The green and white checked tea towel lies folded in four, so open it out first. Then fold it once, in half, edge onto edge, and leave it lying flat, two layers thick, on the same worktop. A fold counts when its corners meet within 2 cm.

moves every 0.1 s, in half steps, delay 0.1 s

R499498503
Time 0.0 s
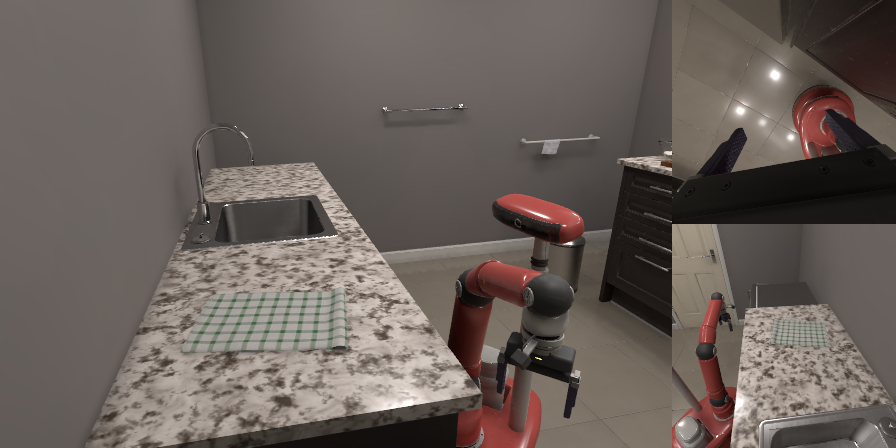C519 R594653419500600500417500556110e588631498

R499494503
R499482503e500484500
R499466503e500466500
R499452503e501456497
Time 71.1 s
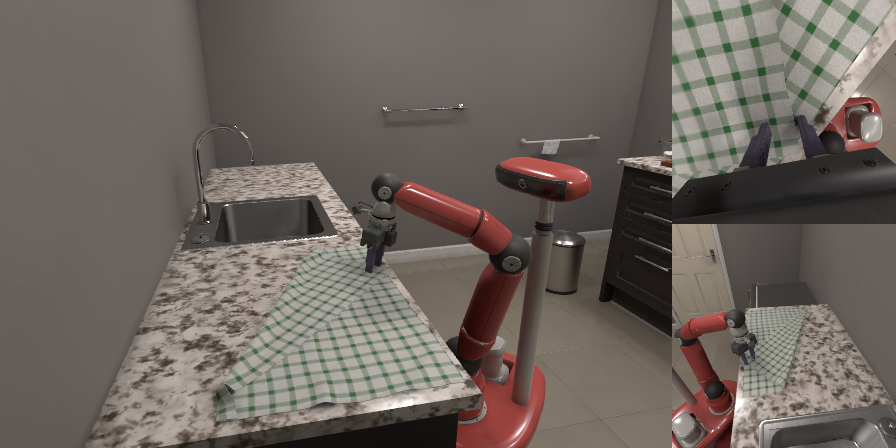C519 R522624516486598511553498585031e606607497

hold
R497502499
hold
hold
R484462508488498510500
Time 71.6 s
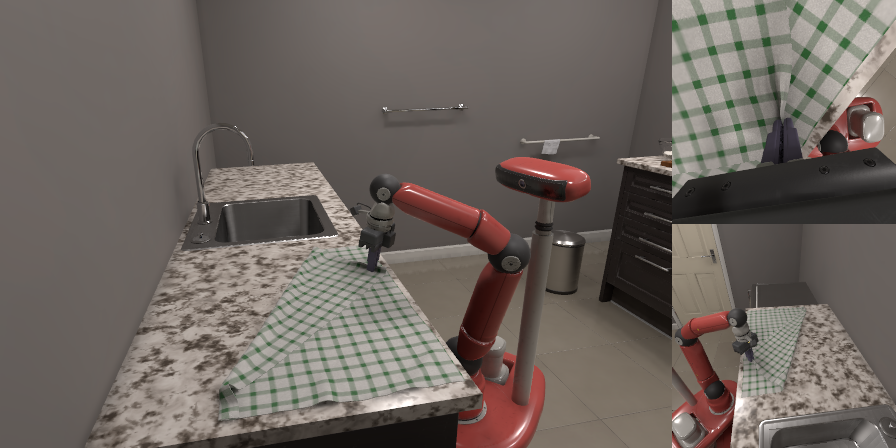C519 R521624514486598511553498585002e606607497

R471428514475496521500
R476442515480498517500
R490478506
hold
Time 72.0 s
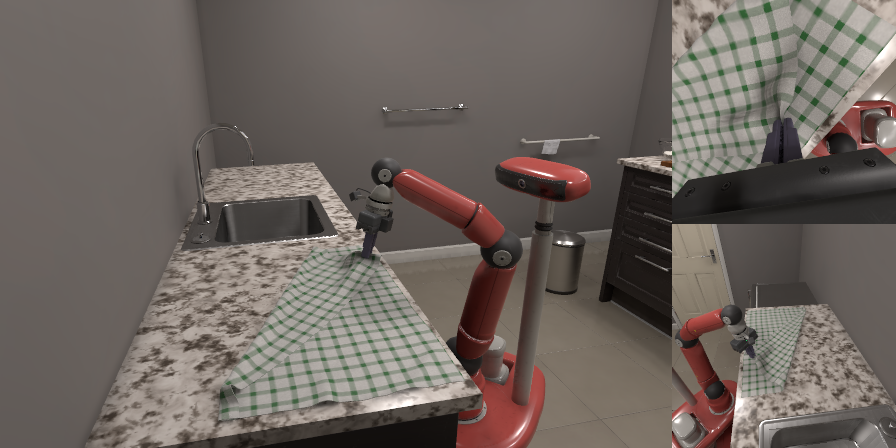C519 R518615516477597500551512585002e602605501

hold
hold
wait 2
R475478506494516509500
R451458513489532519500
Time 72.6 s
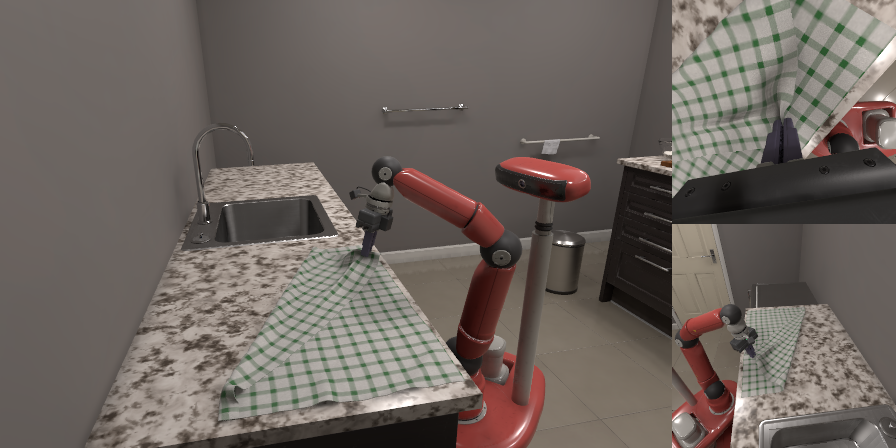C519 R517614516476597500552513584002e602605501

R439448516486540523500
R440448517486540523500
R439450516487538525500
R440450517487538525500
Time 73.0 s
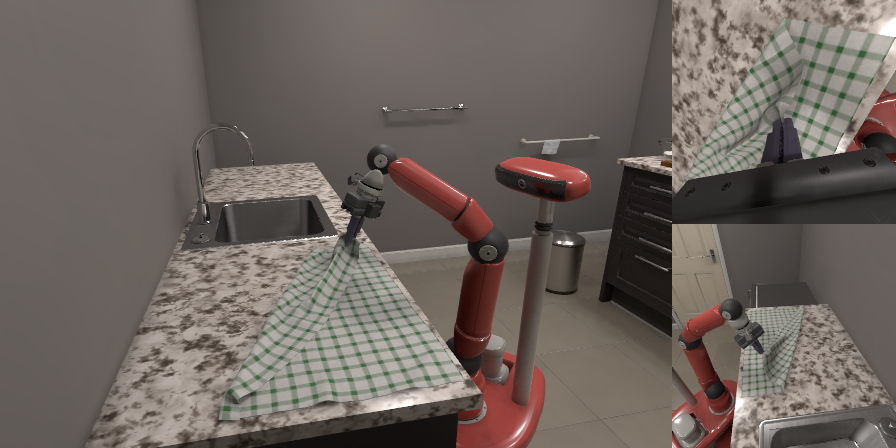C519 R503602519458591500571533562002e594604506

R439452516485538524500
R435454518479538523500
R435456518477536524500
R434456519477536524500
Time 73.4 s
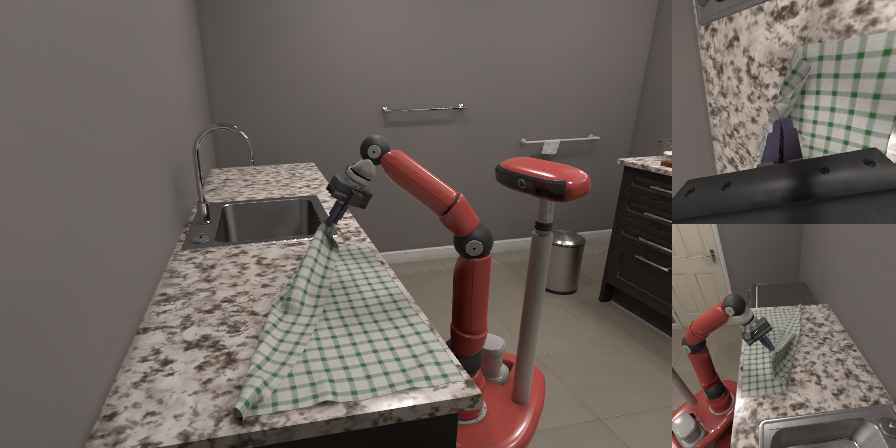C519 R492593522446584501578549539002e588603511

R434458516479536523500
R430464517479536523500
R429476515476534522500
R428488513472532520500
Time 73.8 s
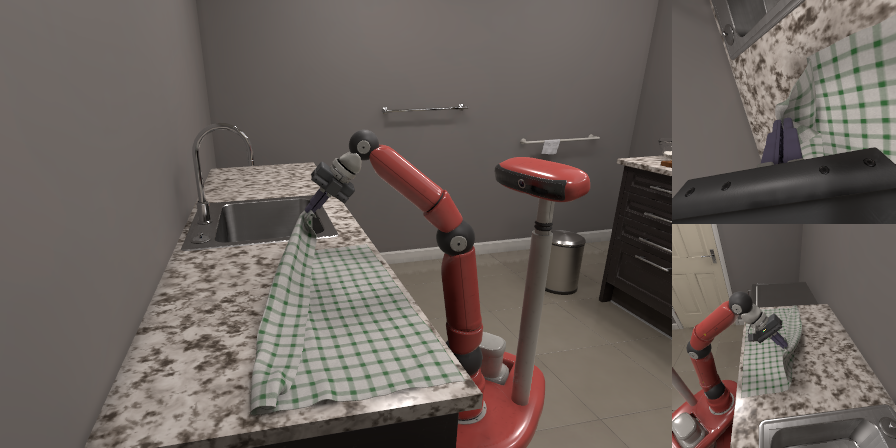C519 R478585526434575505575566510002e578604518

R425498513469530518500
R422508512466530514500
R420514513465530516500
R421518510465530516500e463510524
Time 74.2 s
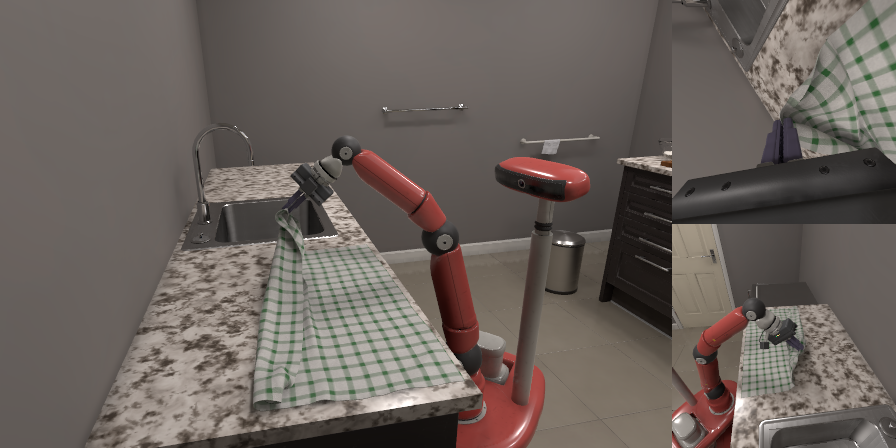C519 R461586528427568504566572478002e569605523

R424520511466528514500e465510523
R427526512465528513500
R430532509462526510500
R434538509459524507500
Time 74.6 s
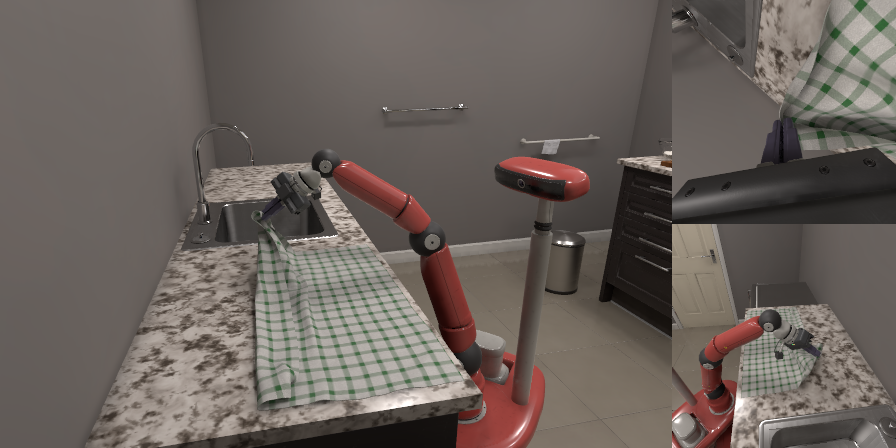C519 R445591530421562503552568448002e561607527

R437544510457522504500
R442548506457520504500
R448552507457520504500
R454556506459520503500
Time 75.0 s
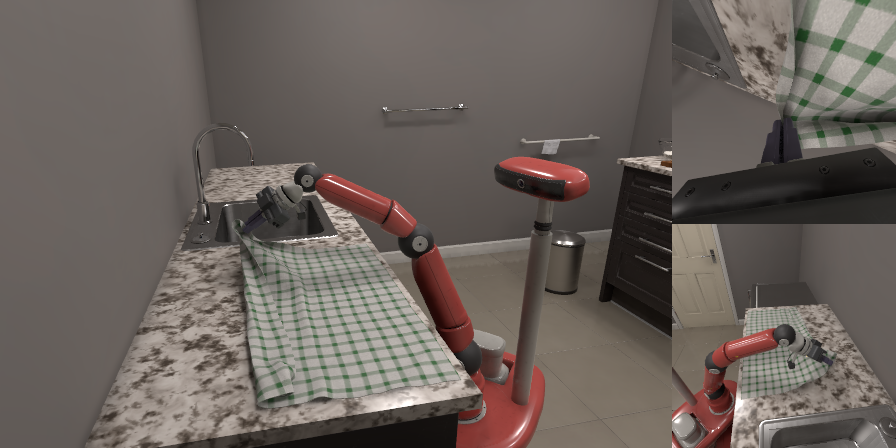C519 R430603532420559495538546420002e553611531

R461560506458520501500
R464564507457520499500
R468566506456518498500
R472562504458516498500e492508522
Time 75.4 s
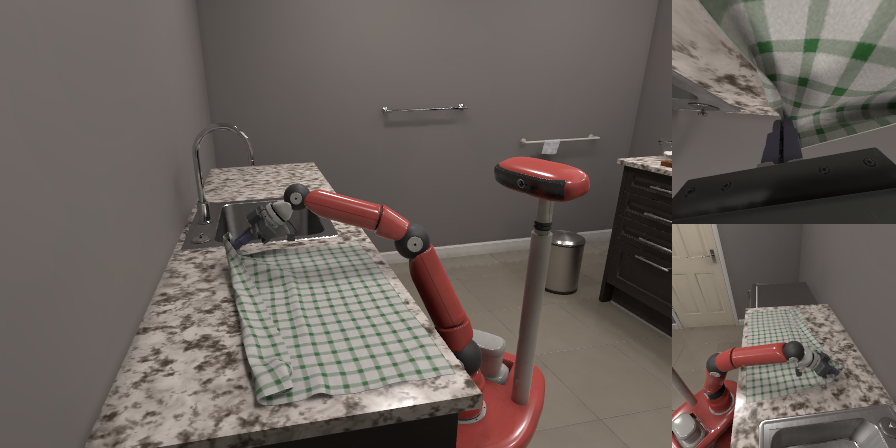C519 R423614533419558490527521406002e552612533

R485540503474510500500
hold
R503502498
hold
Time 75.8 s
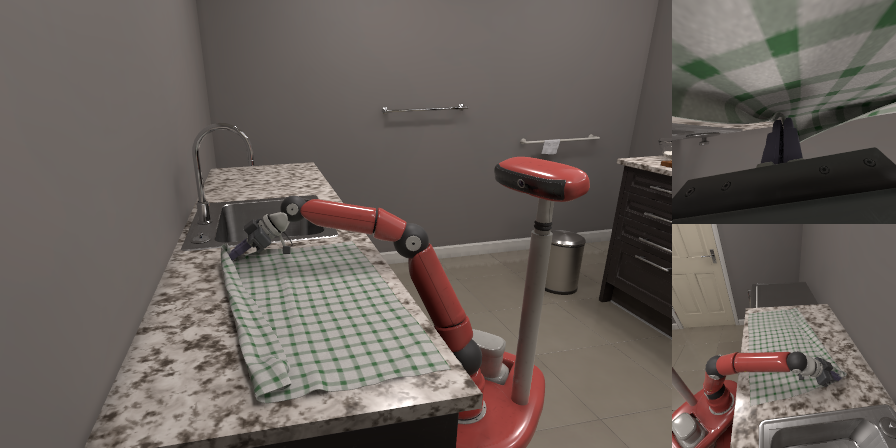C519 R420621534418556486521506403002e552612536

hold
hold
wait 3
R486504497501500502500
R473506496502500506500
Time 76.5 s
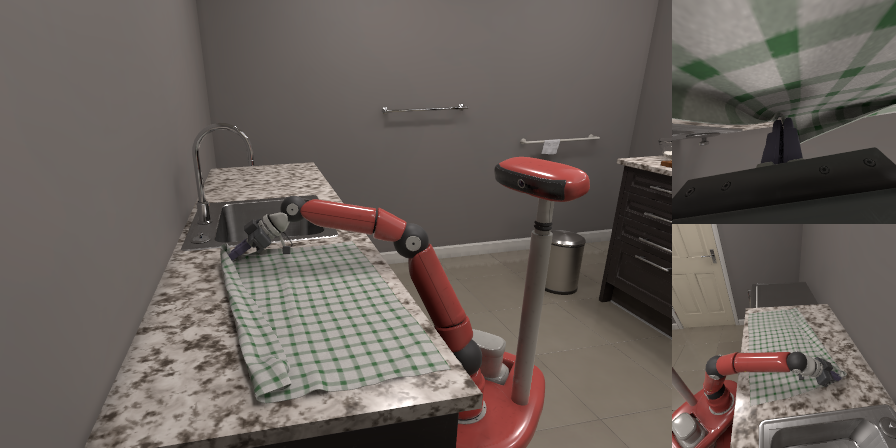C519 R420621534418556486521506403002e551613536

R476506496502500506500
R491506497501500502524
hold
hold
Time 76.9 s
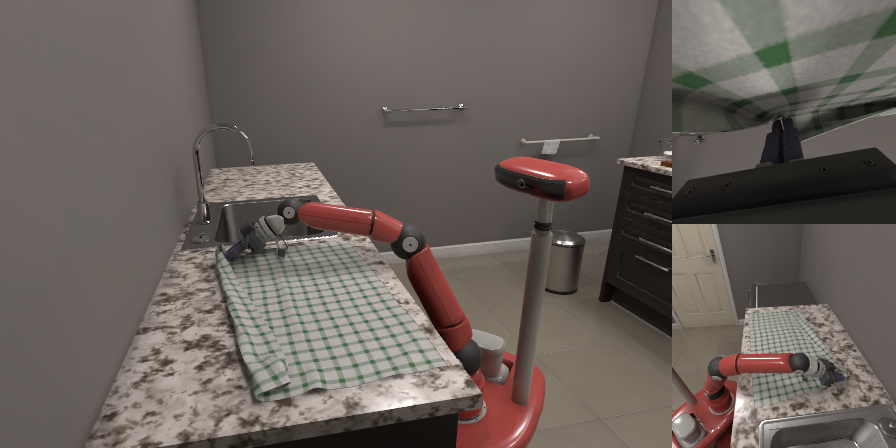C519 R416622533416553486521507402018e549614536

hold
hold
hold
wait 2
R503492501500500504503
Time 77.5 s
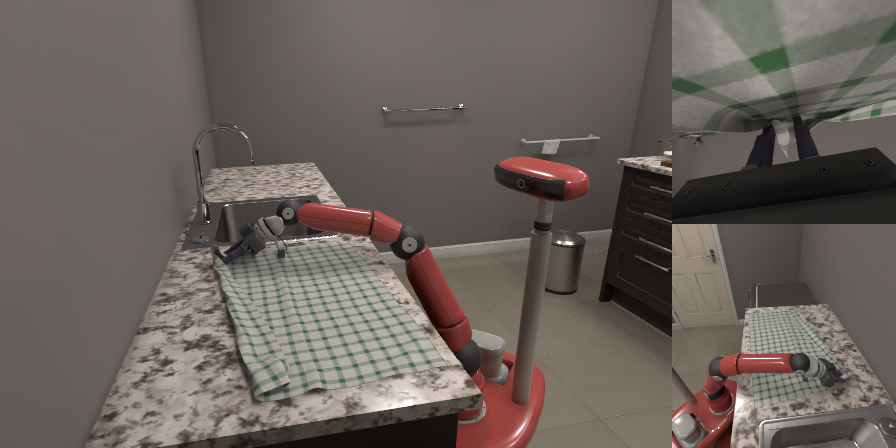C519 R416622533417553486521507403026e549614536

R504470502503500515500
R508446505504500524503
R522438500502500522500
R534442497501500516504
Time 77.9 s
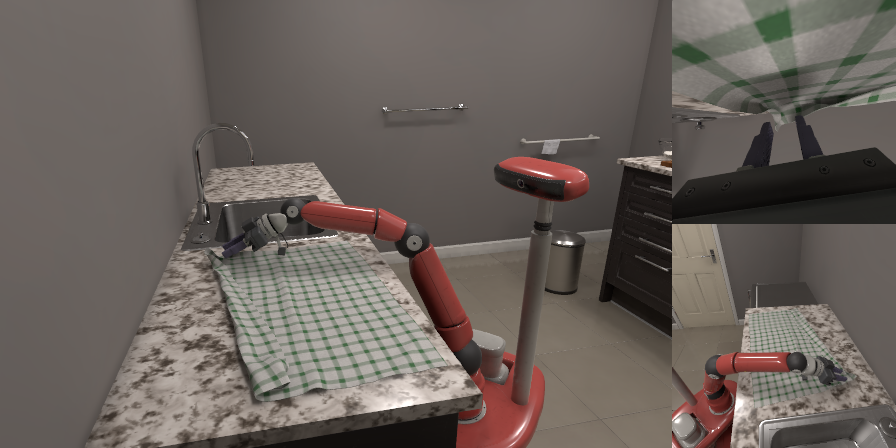C519 R417615534411544487520511403032e552612535

R545446492501500509500
R547452489502500506500
R532472491
R512490497
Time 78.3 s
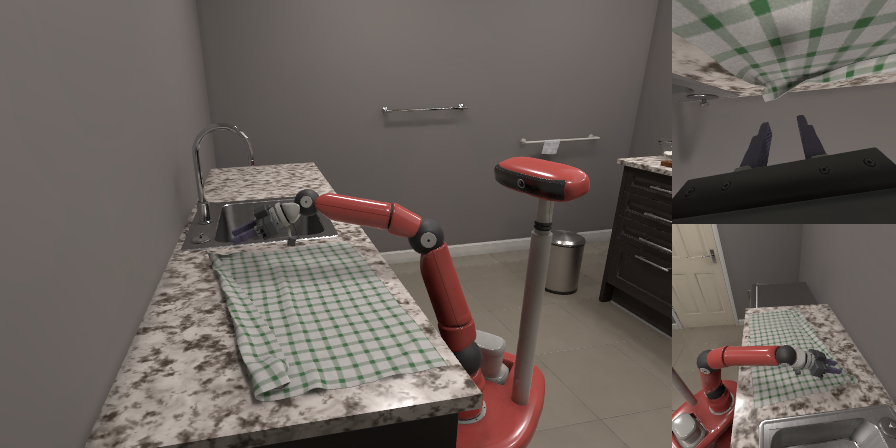C519 R426605532408538487519513403036e561608532

hold
hold
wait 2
R504498500
R506496498
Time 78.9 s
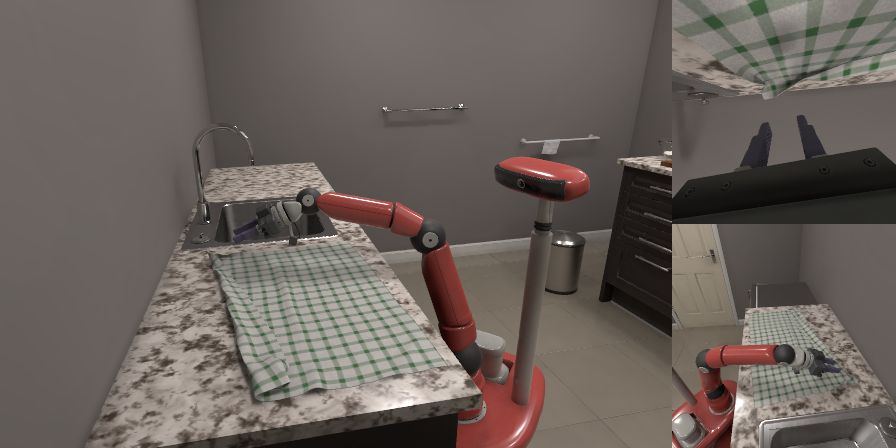C519 R426605532408538487519513403036e563608531

R506496498
hold
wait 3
R501498494502498499500
R500500486507494500500
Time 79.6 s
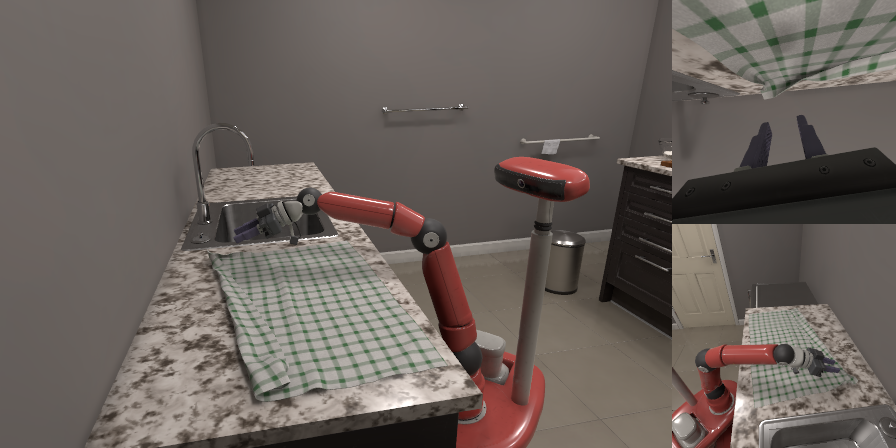C519 R426604532408538487519513403036e563607531

R499502477513490501500
R499502465517486501500
R497502454523482499500
R498504444529478500500
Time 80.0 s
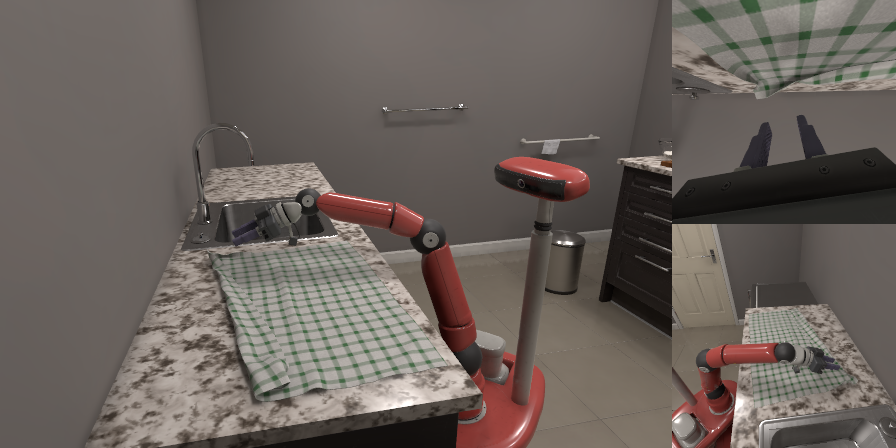C519 R426605526410540484527523407036e562608531

R498506435535474503500e487502484
R500506426540468503500e488502477
R502504415544464505500e484502475
R504508410547462506500e483502478
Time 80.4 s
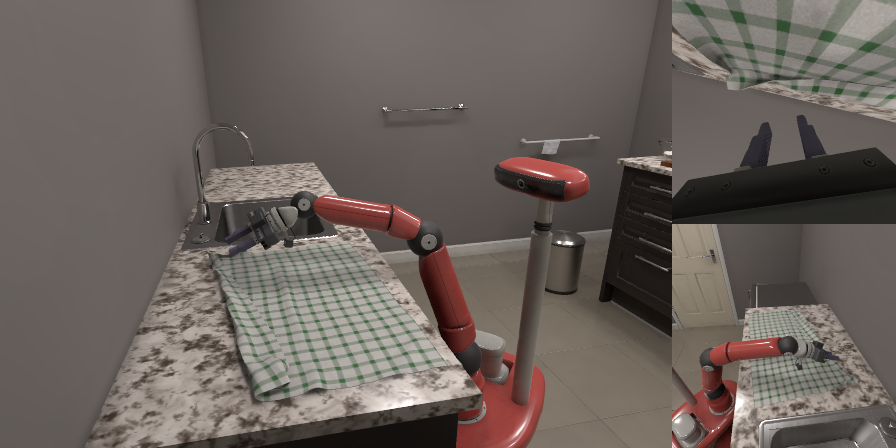C519 R425606514412543478542543420036e560608528

R508508402550458508500e484502475
R511508395554454510500e483502470
R517508389556452514500e486504466
R523508385559448514500e487504465
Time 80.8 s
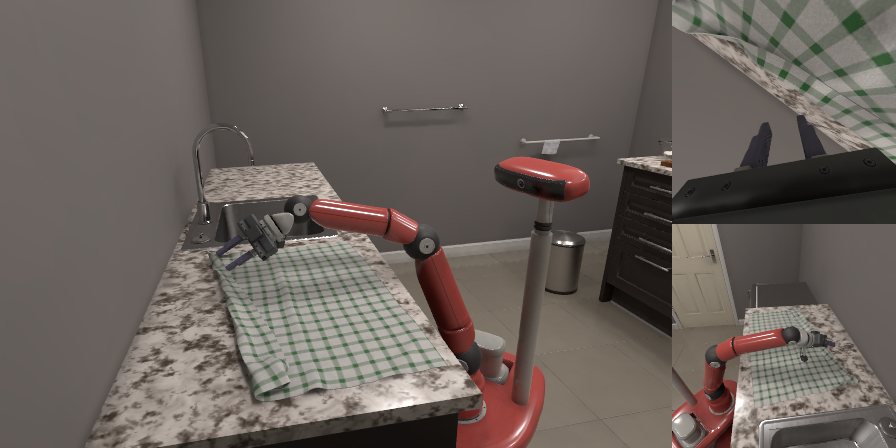C519 R426608494418548468557569456036e556609523

R529508382560446516500e488504463
R535506380560444519500e491502460
R542508380559442521500e495504458
R547506381557440523500e497504459
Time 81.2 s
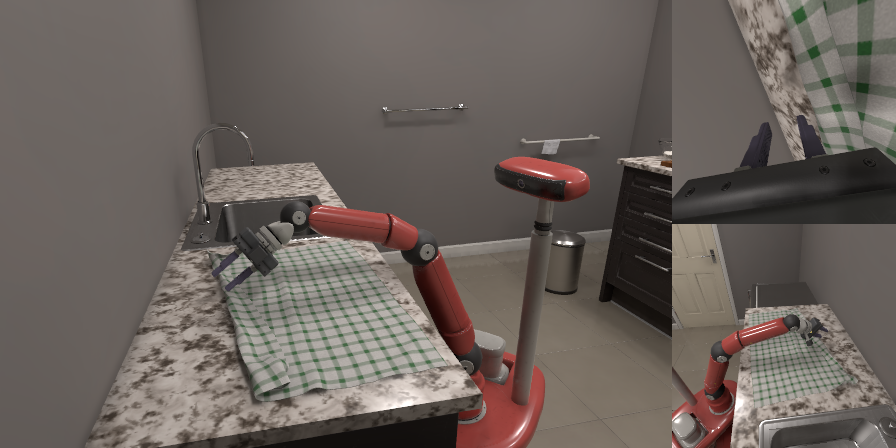C519 R433611466427555459552583520036e554609512

R553504383557440525500e499504458
R558504387555438526500e502504456
R563504391553438527500e505504456
R564502397551440527500e506504458
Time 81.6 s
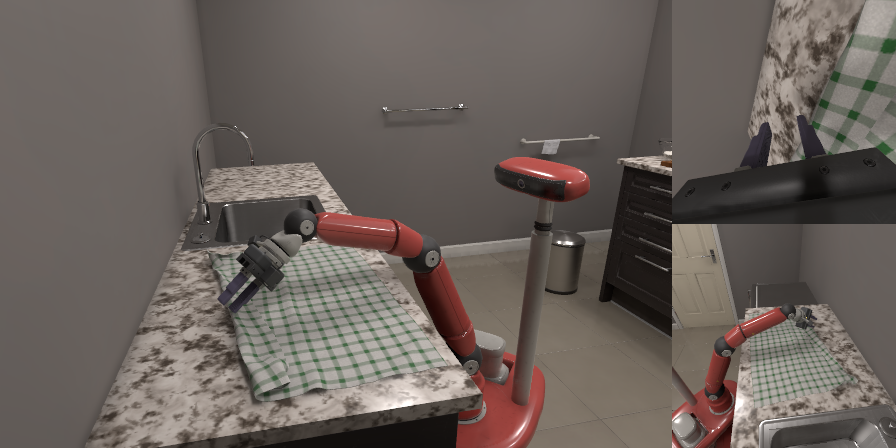C519 R442612444435560453522574564036e554610506

R567500405546444527500e508504461
R569502411543446527500e511504462
R568500418541448526500e512504464
R567498426538450526500e513502465
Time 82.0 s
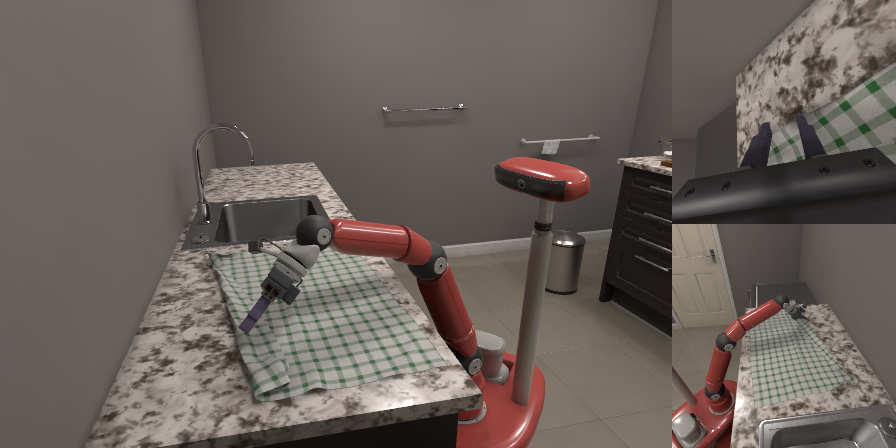C519 R458613421444565449472543586036e557611495

R563498436532454524500e514502470
R559498443528458522500e514504474
R552498452525462520500e513504475
R548498460521468518500
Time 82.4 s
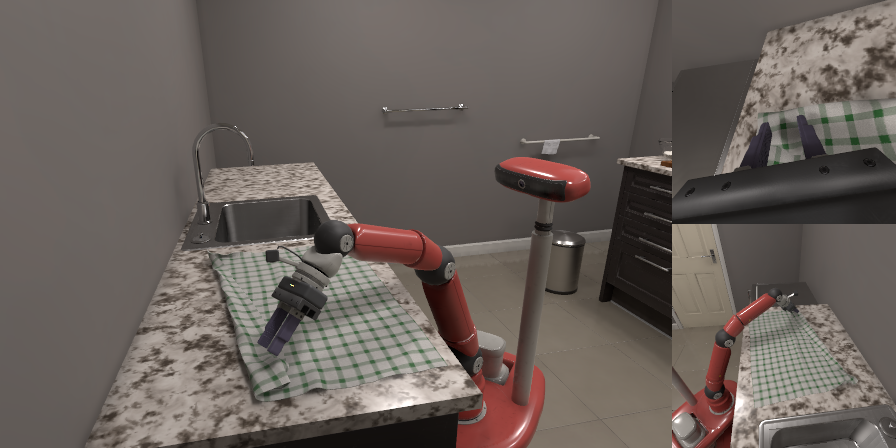C519 R471613407449568447440516578036e560611490

R540498467517474515500
R531496475515480512500
R522496483510486508500
R513500491505492504500
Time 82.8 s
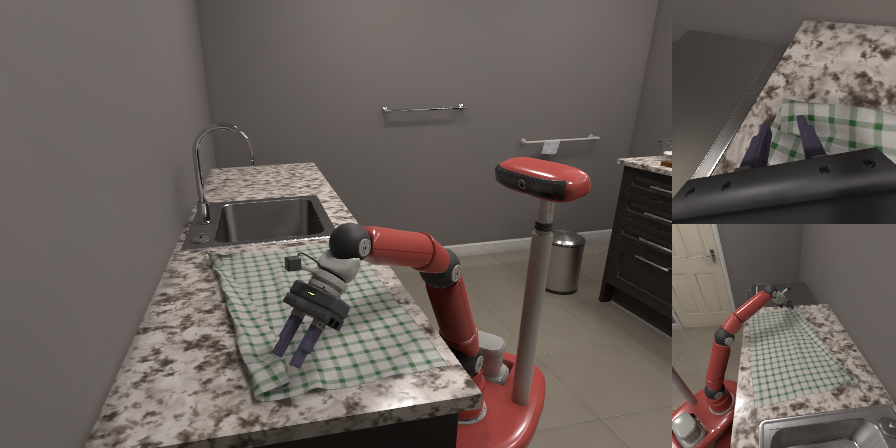C519 R478613401451569447427501568036e561611488

R506500498501496502500
hold
R499498503
hold
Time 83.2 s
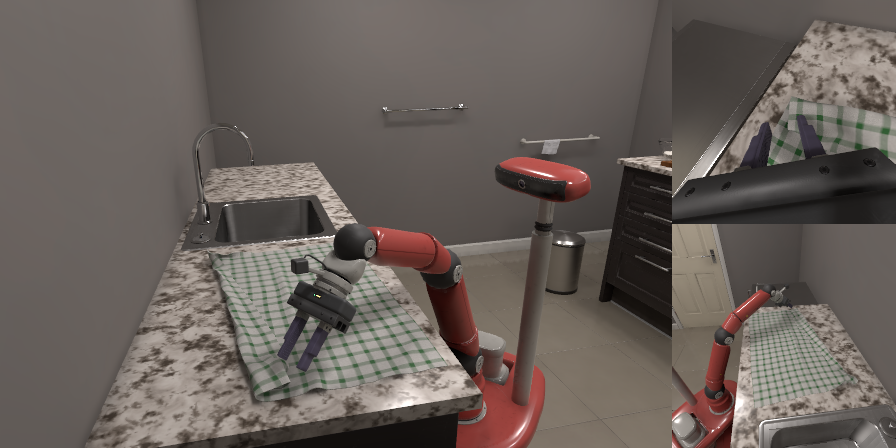C519 R480613400452569446424498565036e562611488

hold
hold
hold
R497500507
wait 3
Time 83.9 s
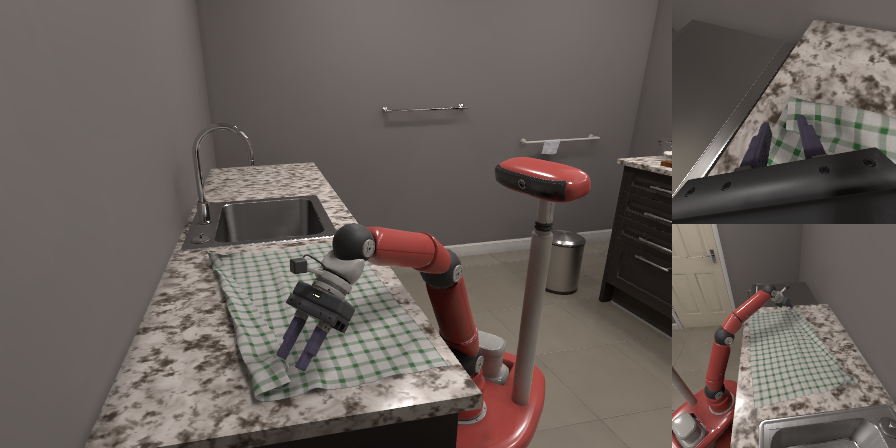C519 R480613400452569446424498565036e562611488

hold
R497500502e501504487
R491506501502500499500e501506480
R489514498503500498500e498508475
R484518498503502498500e497510473
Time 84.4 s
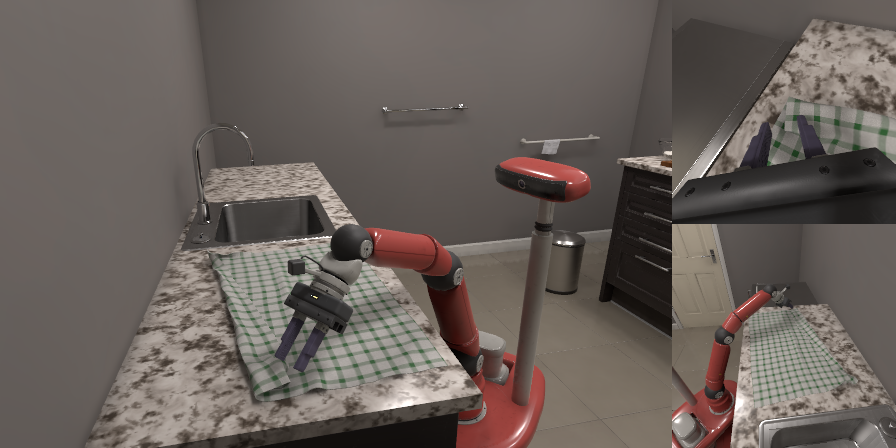C519 R478614400452570447424497565036e562612486

R486514497503502498500e500512471
R491510497503500501500e502512470
R492508495504500502500e504510473
R496504498e504510476
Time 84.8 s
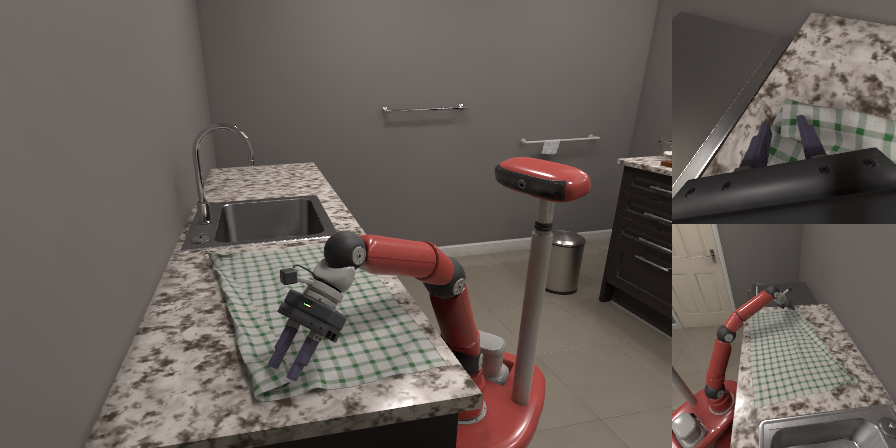C519 R476617399452572449424496565036e562614481

R499500498501500502500e502506484
Re500504493
hold
hold
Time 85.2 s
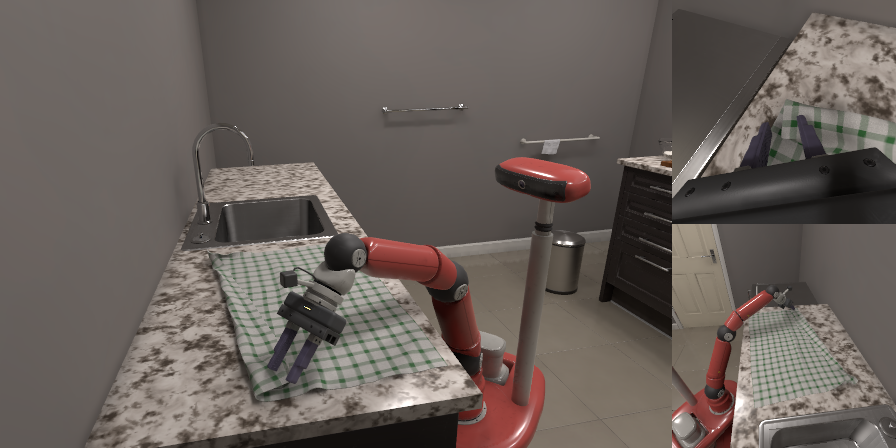C519 R476618398452572450425495565036e563615478

R499510503
R499522503
R500524504
R500516504
R497508507
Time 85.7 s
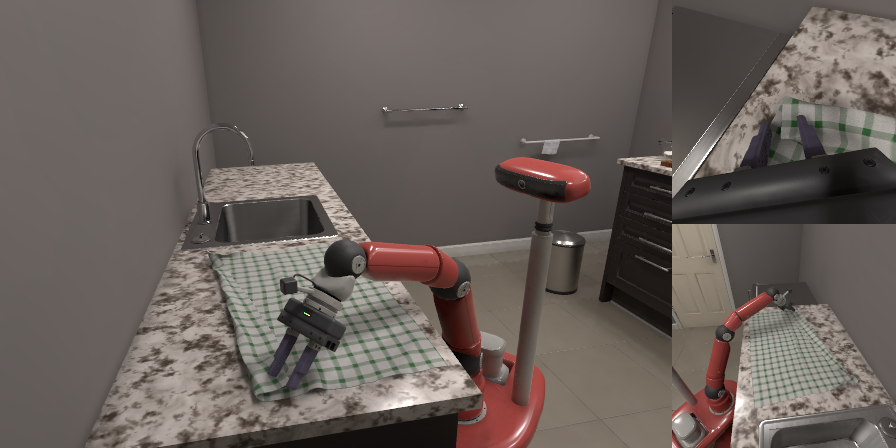C519 R476622398452572450425495565036e566614480

R492502510500500500464
R488498515
R490498514
R494498509
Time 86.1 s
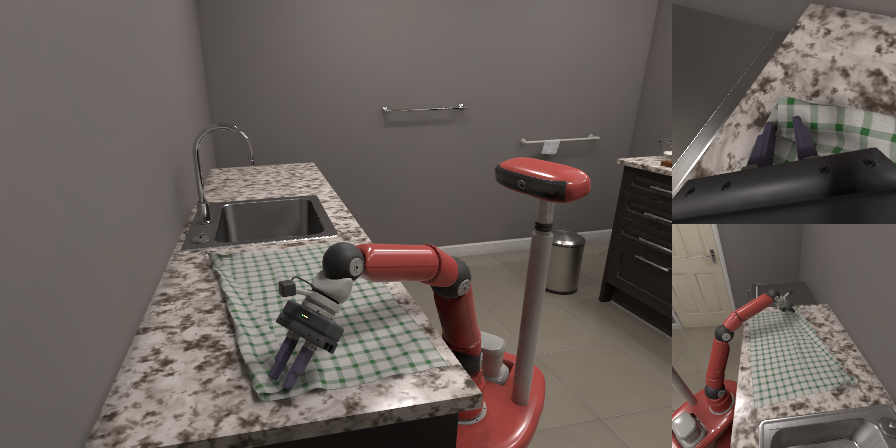C519 R474622400452572450425495565018e565613480

hold
hold
hold
R494482502501496509500
R490464499500490519500
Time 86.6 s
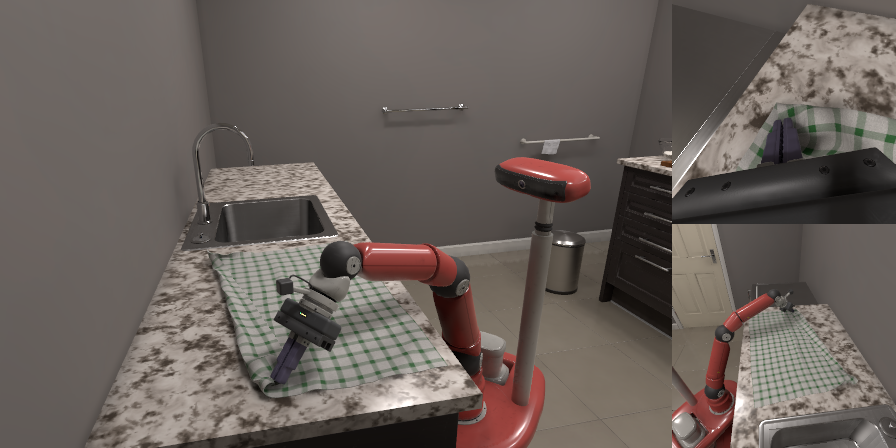C519 R473622401451572450424494565002e565614480

R488452500500488522500
R489454502500488522500
R494472502
R498488501
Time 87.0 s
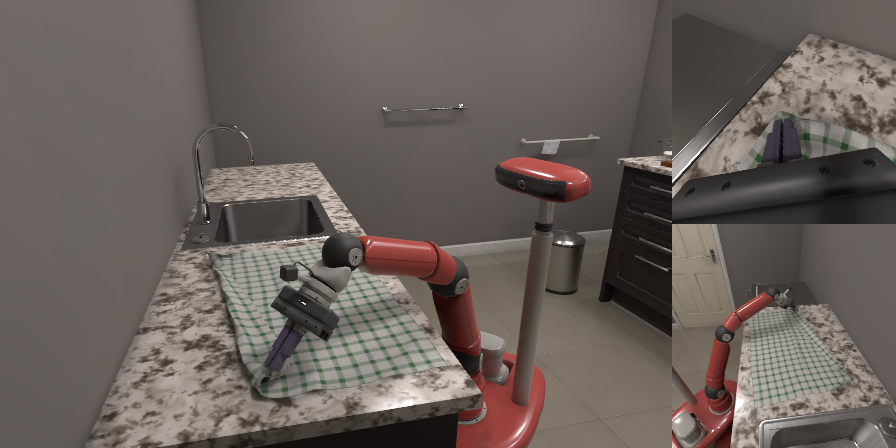C519 R471614400446565447421484560002e564613481

hold
hold
R498488501513484520500
R494474499526468540500
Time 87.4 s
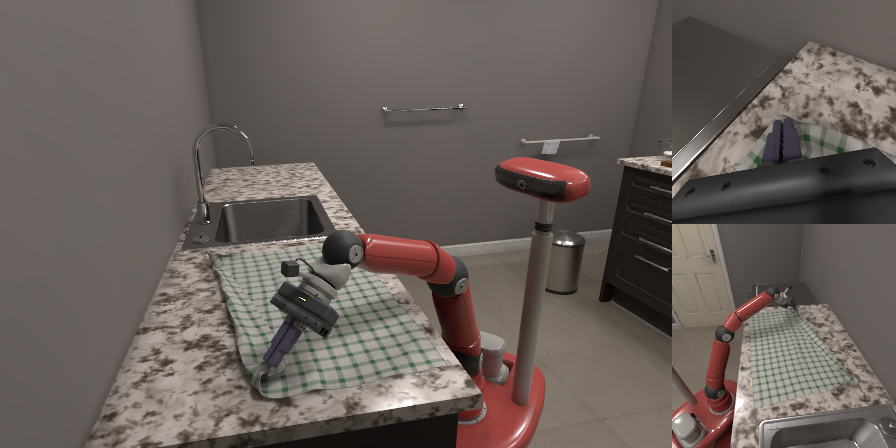C519 R471613400445564446421482559002e564613481

R494468499531464549500
R492470498530464547500
R492472498530462547500
R492472498531462549500
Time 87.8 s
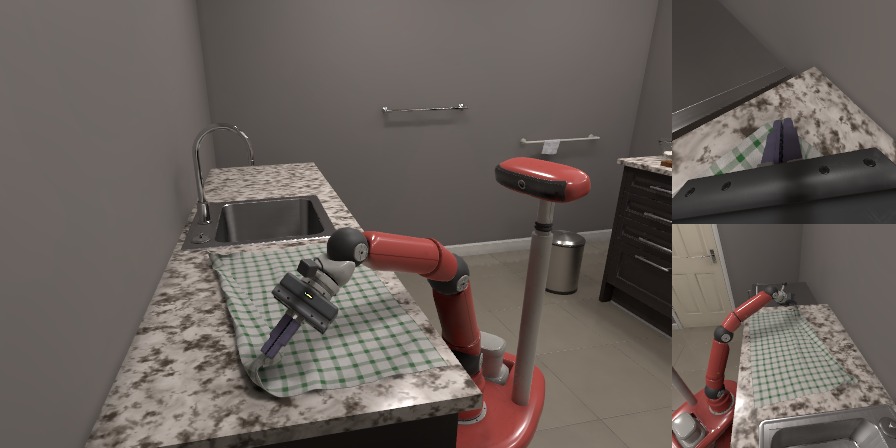C519 R469607399439556444422444528002e565612483

R493474500530462550500
R492476498531464549500
R492480498534468549500
R491482494535470551500
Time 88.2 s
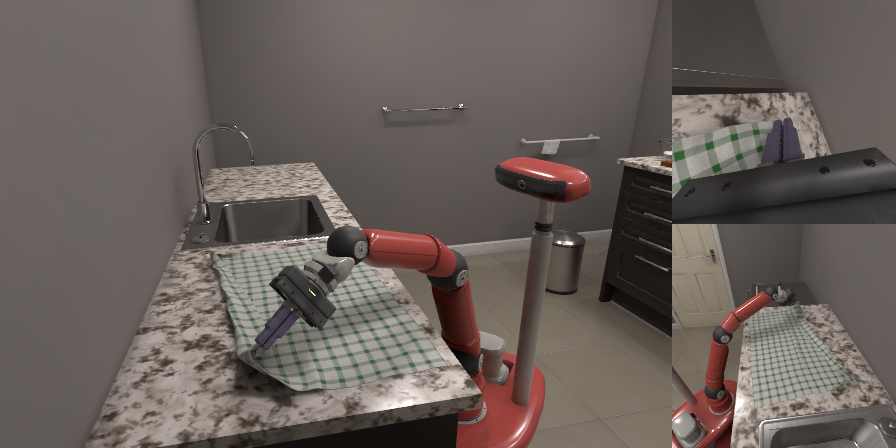C519 R468602398437547439445417493002e565611486

R491482497537472550500
R488484496537474550500
R487486494538476552500
R488490493538476552500
